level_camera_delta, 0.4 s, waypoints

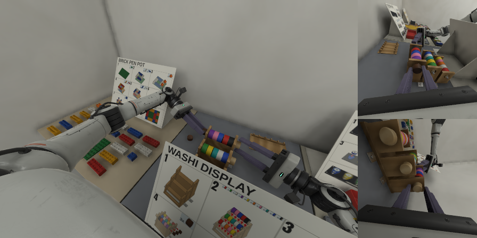R 260 406 319, -62 8 78, 12 -97 19, 46. L 113 405 406, 68 44 -58, -49 -31 -81, 31. Base. Camera 514, 0 63 77, 100 0 0

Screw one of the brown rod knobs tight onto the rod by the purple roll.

R500500500500499501474 L500500501500501501491 B500500500
